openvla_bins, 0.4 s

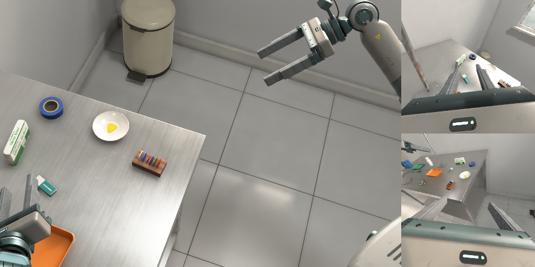R 167 -173 1263, -85 43 30, -2 -60 80, 128. L -365 110 992, -22 -50 84, 89 -46 -4, 49. Camera 1132, 10 -54 -84

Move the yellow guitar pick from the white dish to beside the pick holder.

128 128 129 128 128 128 255 174 101 161 95 92 79 60
